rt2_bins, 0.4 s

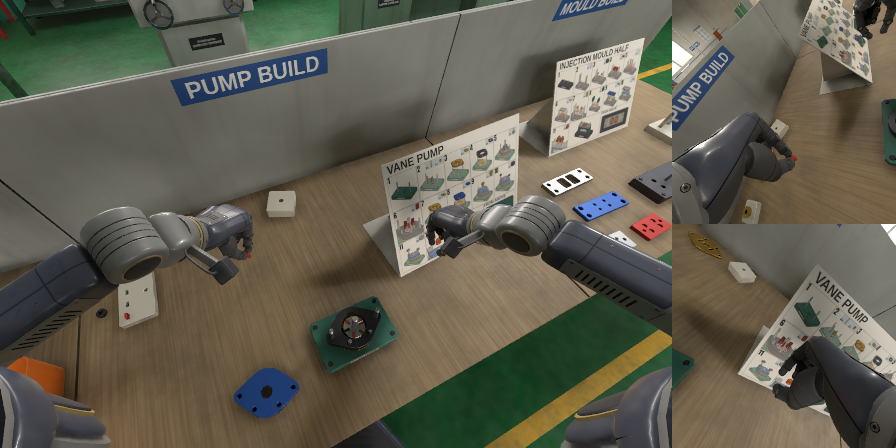R 461 -221 152, 0 0 -100, 92 39 0, 5, tips 15 32 124, 16 62 126, 6 43 74, -10 41 66, -21 39 60. L 409 171 223, 10 -4 -99, -90 42 -10, 0, tips 15 -36 125, 17 -51 125, 7 -45 63, -10 -43 55, -22 -42 51. Base. Head 0 53. Camera 106 0 706, 60 0 -80, 0 -100 0

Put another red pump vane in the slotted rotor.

0 128 128 128 128 128 128 241 128 128 128 128 128 128 128 128 128 128 128 128 128 128 128 119 63 134 127 127 179 254 128 128 128 128 128 128 128 128 128 128 128 128 128 128 128 128 128 128 128 128
